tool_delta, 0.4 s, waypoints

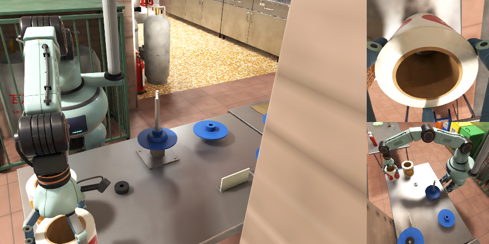R -229 548 429, 3 100 -7, -20 -6 -98, 113, tips 0 -65 147, 54 31 147, -56 33 147. Camera 659, 2 51 86, 100 -4 0

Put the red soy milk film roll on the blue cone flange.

R510474449500500499484t500530498i463478494m539478495
